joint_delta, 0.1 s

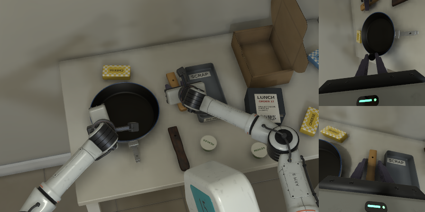R joints 88 15 -97 56 -123 52 56, 775 -128 20, 71 0 -71, 0 -100 0, 47. L joints 100 41 -85 99 -114 74 154, 632 160 160, 66 -9 -74, -75 -8 -66, 25. Torso joints 267. Camera -166 231 1481, 51 -16 -85, -29 -96 1

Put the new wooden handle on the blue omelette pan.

R500500500500500501500457 L500500500500500500500475
